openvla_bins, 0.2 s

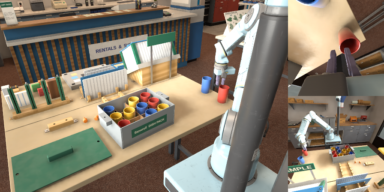R 415 -74 1191, 3 87 49, 99 -8 7, 20. Base. Camera 661, -3 -87 -50

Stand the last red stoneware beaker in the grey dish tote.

129 129 129 128 128 128 71 128 128 128
